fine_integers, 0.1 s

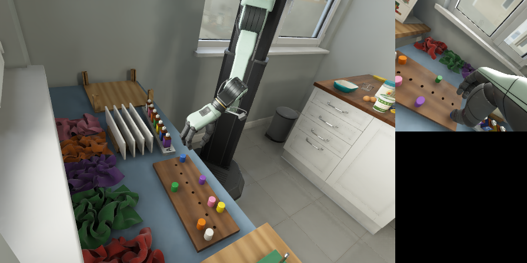R 595 -14 155, 1 -3 -100, 72 -69 3, 39, tips 20 27 149, 30 85 150, 8 85 150, -13 48 79. Base. Camera 1262 152 709, -79 -20 -58, -36 92 17
59522,-1365,15526,28637,12193,-59,3892,1966,2714,14876,3047,8492,14990,818,8540,14971,-1312,4816,7932,0,0,0

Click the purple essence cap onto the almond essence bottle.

62900,3140,13229,28648,12186,136,3997,1970,2648,14889,3047,8466,14990,816,8560,14969,-1310,4818,7958,-2,6,0
